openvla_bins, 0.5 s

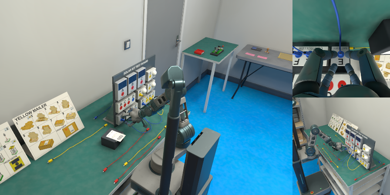R -143 156 1820, -67 26 69, -74 -32 -59, 40, tips 0 -28 157, 28 0 158, 0 30 158, -31 0 157. Base. Camera 1214, 4 -84 -53

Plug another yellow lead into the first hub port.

116 111 55 114 120 94 63 128 128 128 128 128 128 128 128 128 128 128 128 128 128 128
